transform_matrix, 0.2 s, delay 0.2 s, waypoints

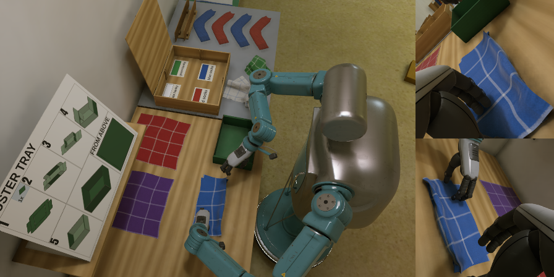R 391 64 122, 1 1 -100, 77 64 1, 47, tips 15 16 124, 21 77 126, 4 78 126. L 463 285 16, 0 -1 -100, -20 98 -2, 46, tips 15 -16 124, 21 -78 125, 4 -77 125. Base. Camera 358 618 1256, 13 -50 -85, -97 -25 0
right matrix: -0.639 0.769 0.012 0.391 0.769 0.639 0.008 0.064 -0.002 0.014 -1.000 0.122; gripper: 0.047; thumb: 0.015 0.016 0.124; index: 0.021 0.077 0.126; middle: 0.004 0.078 0.126
left matrix: -0.980 -0.201 0.005 0.463 -0.201 0.979 -0.014 0.285 -0.002 -0.015 -1.000 0.016; gripper: 0.046; thumb: 0.015 -0.016 0.124; index: 0.021 -0.078 0.125; middle: 0.004 -0.077 0.125
base: 0.000 0.000 0.000

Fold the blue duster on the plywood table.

right matrix: -0.632 0.775 0.016 0.391 0.775 0.632 0.009 0.063 -0.003 0.018 -1.000 0.121
left matrix: -0.986 -0.167 0.002 0.470 -0.167 0.986 -0.016 0.283 0.001 -0.016 -1.000 0.013; middle: 0.004 -0.078 0.125
base: -0.001 0.000 0.000
